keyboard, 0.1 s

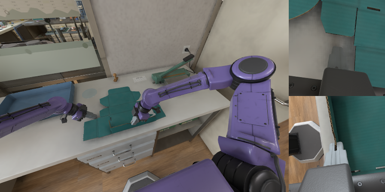R -60 520 283, -44 89 -14, -34 -2 94, 3. L -338 576 356, 54 82 19, 33 0 -94, 0. Base. Camera 597, 0 73 69, 100 0 0

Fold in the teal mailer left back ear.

R> x3 L> d11 w4
